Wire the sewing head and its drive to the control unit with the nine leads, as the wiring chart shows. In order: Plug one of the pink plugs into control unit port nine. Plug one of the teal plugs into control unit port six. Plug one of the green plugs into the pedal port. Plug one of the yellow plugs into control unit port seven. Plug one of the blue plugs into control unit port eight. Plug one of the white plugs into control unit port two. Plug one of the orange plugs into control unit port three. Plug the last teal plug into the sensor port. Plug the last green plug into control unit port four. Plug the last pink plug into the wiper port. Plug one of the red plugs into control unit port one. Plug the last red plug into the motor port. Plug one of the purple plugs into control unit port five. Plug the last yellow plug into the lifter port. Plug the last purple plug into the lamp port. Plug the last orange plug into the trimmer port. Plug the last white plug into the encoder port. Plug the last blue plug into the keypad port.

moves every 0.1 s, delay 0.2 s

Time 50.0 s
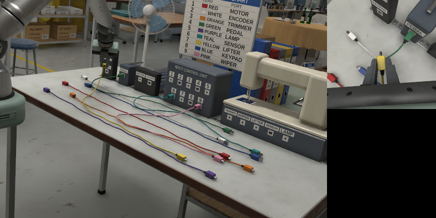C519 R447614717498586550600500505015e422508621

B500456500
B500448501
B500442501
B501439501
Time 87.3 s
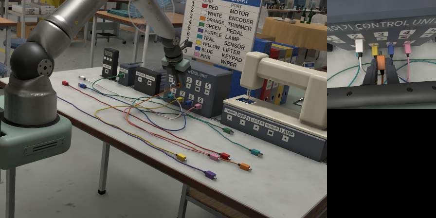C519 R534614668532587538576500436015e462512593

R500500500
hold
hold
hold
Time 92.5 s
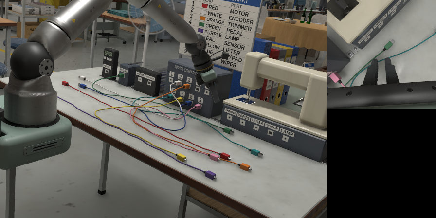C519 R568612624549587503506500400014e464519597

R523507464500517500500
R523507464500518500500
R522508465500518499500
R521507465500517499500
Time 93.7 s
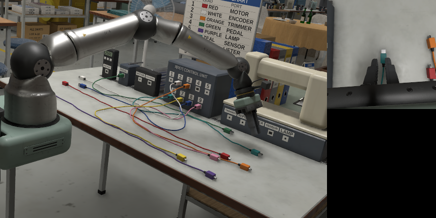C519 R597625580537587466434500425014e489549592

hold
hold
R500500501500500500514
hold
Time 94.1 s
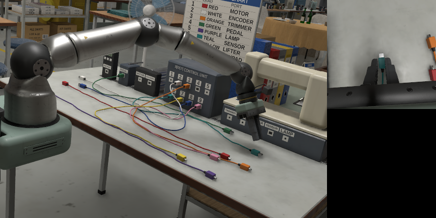C519 R598626579536587465431500427014e490550592

hold
hold
R500503500499500498500
R500509500496500495500
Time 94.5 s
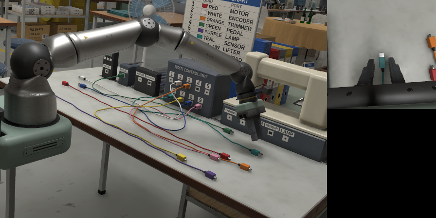C519 R598626580536587465431500428028e490550592

R500514500493500493500
R500516500492500492500
R500516500493500493500
R500516500
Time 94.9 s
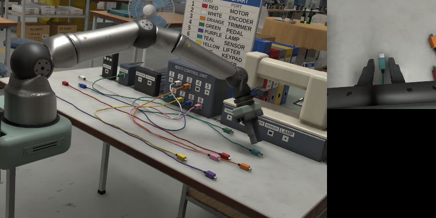C519 R598631580543581460431501428028e486556598

R500514500499500499494e500514504
R500508499
R500504500
hold
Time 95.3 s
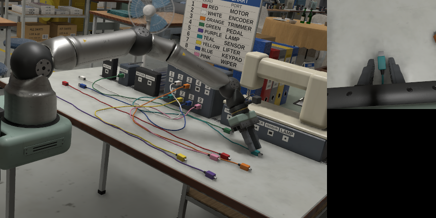C519 R598637579547577456431501428022e485562601

R500500500500500500478
hold
hold
hold
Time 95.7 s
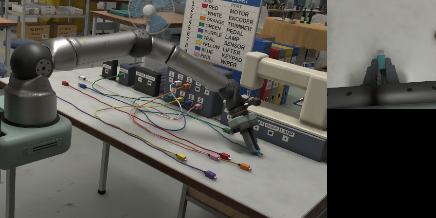C519 R598637579547576456431501428015e485562601

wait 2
R500491501500497500500
R501483501500493500500
R501482502500488500500
R502487502500484501500
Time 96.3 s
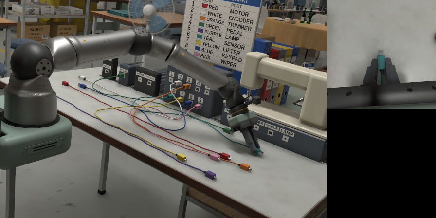C519 R598633580550576460437501423015e484558601

R502489503500483500500
R502490503500483500500
R503490504500482500500
R503490504500482500500
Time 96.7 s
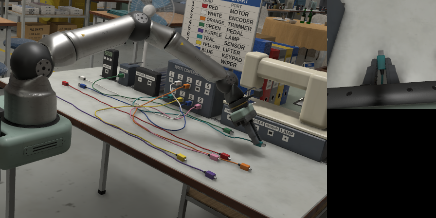C519 R599628581558576472456500410015e483545598

R503490506500482500500
R504491508500482500500
R505492508500482501500
R505494509501482501500
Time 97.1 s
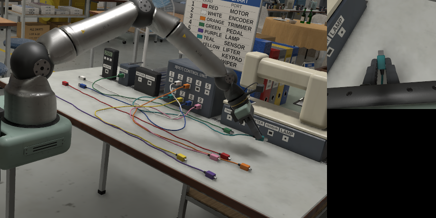C519 R600624584564576489483500401015e485533588

R506496510501483500500
R506497511500483500500
R507499512500482500500
R506501510501482500500
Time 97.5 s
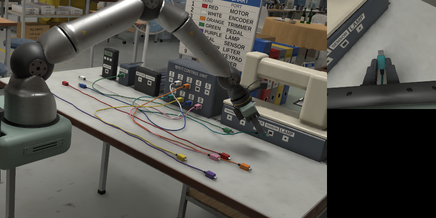C519 R603622588564577506510500400015e491526573

R506502510501482500500
R506503511500482500500
R505505510500482500500
R505506510501482500500
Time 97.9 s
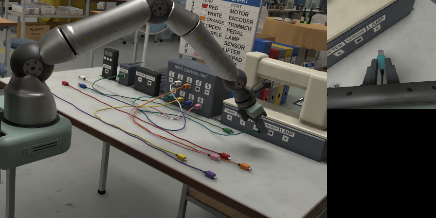C519 R605623593560576523537499407015e498528556

R505505509501482500500
R504507509500482501500
R503508508500482501500
R504509508501483500500
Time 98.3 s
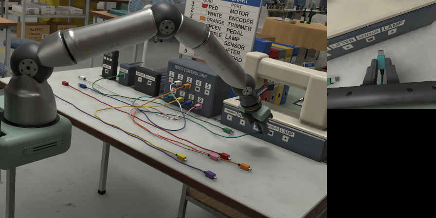C519 R607625598551577539561499421015e505536542

R506511508501487500500
R507513509500491500500
R504510507
hold
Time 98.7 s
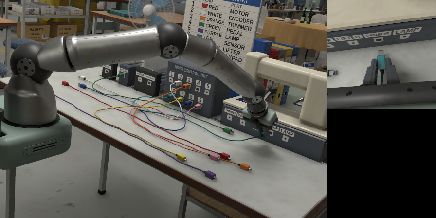C519 R609630602542577549576500435015e509549538

hold
hold
R503498503
R506496505
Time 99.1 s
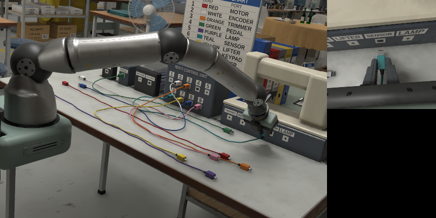C519 R610630602542577549576500435015e510550538

R506497506
R505499505
R505500506
R506500507
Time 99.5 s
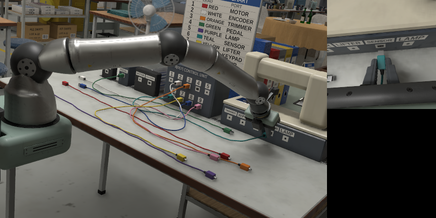C519 R612629605542577549576500435015e510552541

R507500508
R508500508
R508500508
R507500508
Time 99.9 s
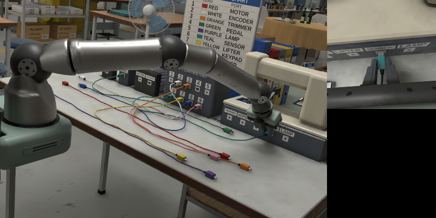C519 R615629608541577548576500436015e511557546

R507500508
hold
R505500505
R505500505501500499500
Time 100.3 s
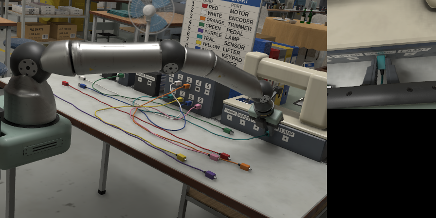C519 R615629609541578548576500436015e511560548

hold
hold
R502500502501500499500
R499500500500500500500
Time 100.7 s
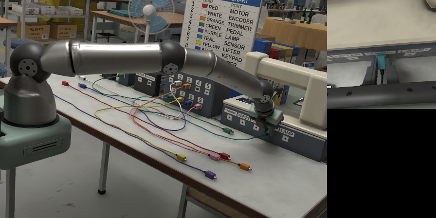C519 R615629609540578548577500436015e511560548

R499500499
hold
hold
R499500499500500500515
hold
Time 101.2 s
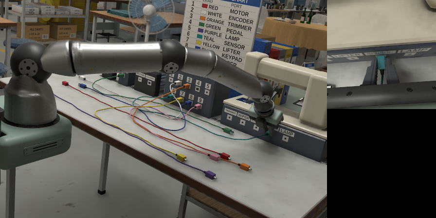C519 R615629609540578548577500436015e511559547

hold
hold
R496494498
R490484492500502501500
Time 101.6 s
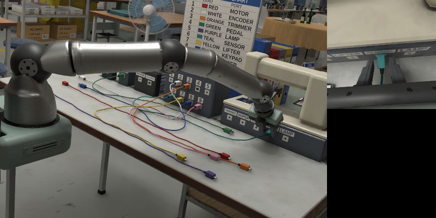C519 R615629608540578548577500436030e511559547

R487480491500507502500
R487485495501512502500
R487491502501516503500
R488494504501517503500
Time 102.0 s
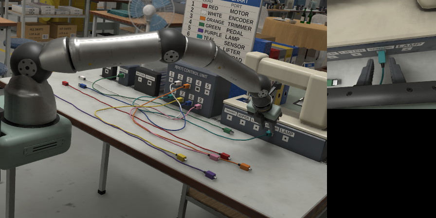C519 R611623605543578546572502430030e508544544

R488495506501517503484
R488497506502517503500
R488497507502517503500
R488498507502518503500
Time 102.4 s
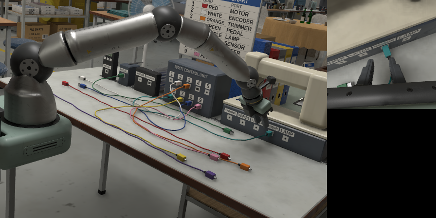C519 R605620607550579534548507413014e502533554

R487498508502518503500
R487499508502517503500
R487500508502517502500
R486500508502517502500
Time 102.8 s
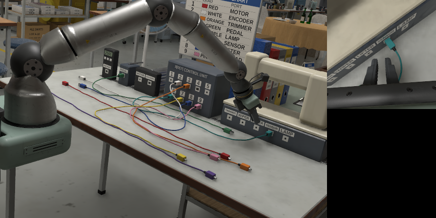C519 R599620610554581523523512403014e494527568

R486500508502518502500
R487500508502518501500
R488500509503517501500
R488501509503517501500
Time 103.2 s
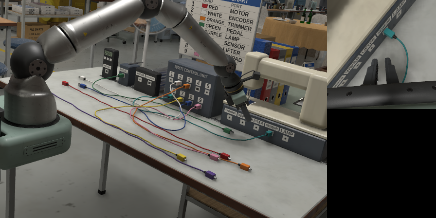C519 R593620614557582510496516401014e485526582

R488501509503517501500
R488501511503518501500
R489501511503518501500
R490502512503517500500
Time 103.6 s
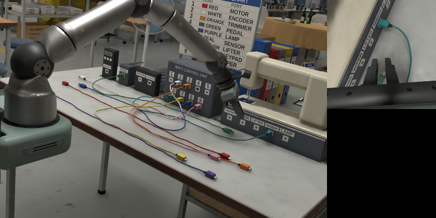C519 R588620617557582501473520406014e477529595

R490502512503517500500
R489504512503517500500
R490507509503517499500
R493511505503517499500
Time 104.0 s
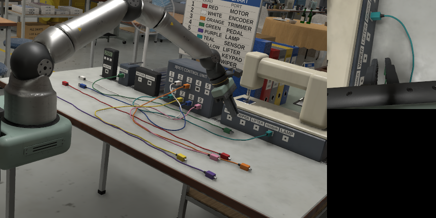C519 R583621622555583490448524418014e471536604

R496510503502513499500
R499505501501506499500
R500501500500502500500
hold
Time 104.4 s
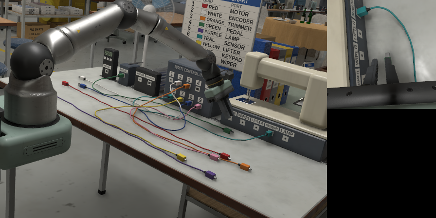C519 R580624624553583482432528432014e469542609

hold
R500500500500500500508
R500500500
hold
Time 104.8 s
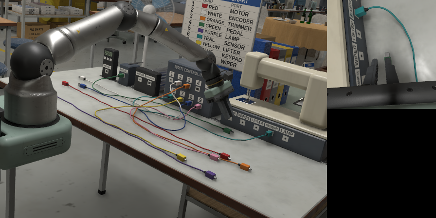C519 R580624624552583481432528432017e469543609

hold
R500505500498499503500
R500513499494498507500
R501519499491497510500
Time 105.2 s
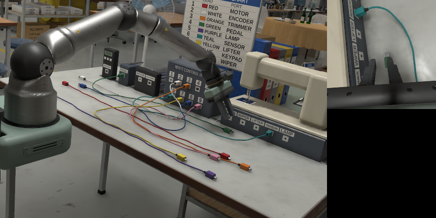C519 R580625624551584480432526432022e470544608

R501520500490497511500
R500520499492498508500
R500521499
R500516500
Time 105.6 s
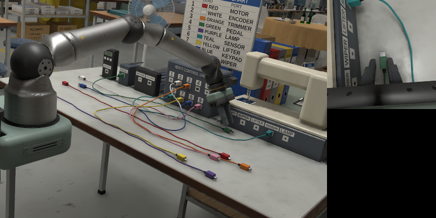C519 R580635624540586470432506427022e478555607

R500508500
R498502499499500502500
R496500497497500504500
R497500497497500503500
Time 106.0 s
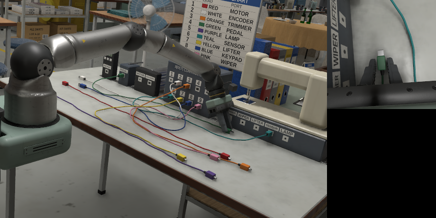C519 R580638623539587469432504427022e479559606

hold
hold
R500499499500500500478
hold
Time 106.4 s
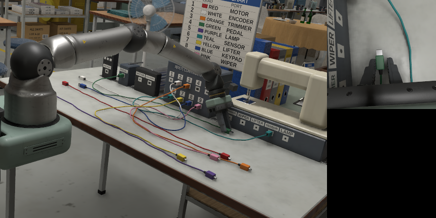C519 R579638623537587466432501427022e479559606

hold
hold
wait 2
R499489500500497500500
R498478499500493500500
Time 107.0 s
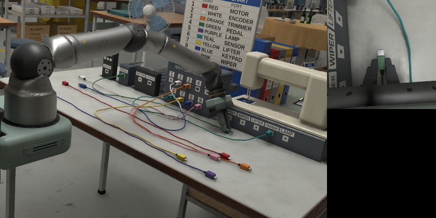C519 R579638622537587467432500426015e479559606

R495474499500488500500
R492477500500484500500
R489479503500483500500
R487481507499483500500
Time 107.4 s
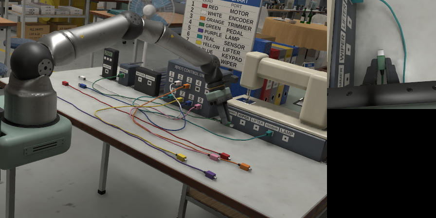C519 R577628622542587474446501416015e473545607

R486484510499483500500
R485486511500483501500
R484487513500482501500
R484489515500482500500
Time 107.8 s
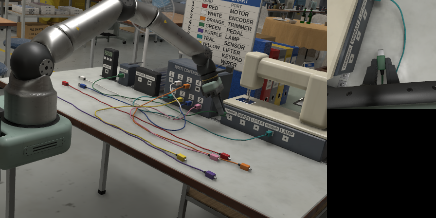C519 R571620626548587485470500405015e466531605

R484490516500483500500
R485491516500483500500
R486491517500483500500
R486491519501483501500
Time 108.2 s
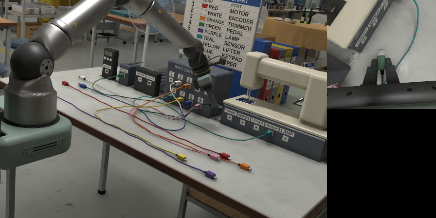C519 R562615633550586500501500400015e462521600

R486492519501482501500
R485492518500482500500
R484492516500483500500
R482492516500483500500
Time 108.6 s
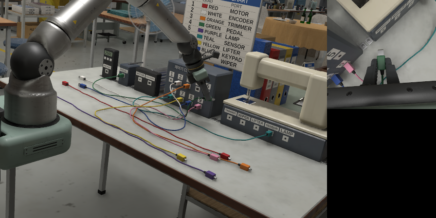C519 R555612641548587514528500404015e462514594

R482492515500482500500
R482493516500482501500
R482494516500483501500
R483496518500483500500
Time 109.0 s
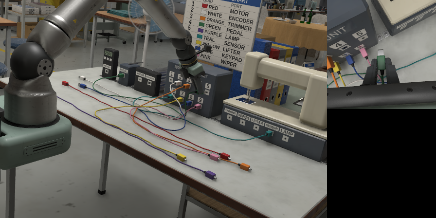C519 R548609647543587525550500413015e462508587

R485500519500482500500
R490504520501483500500
R499511518501487501500
R505516515500492501500
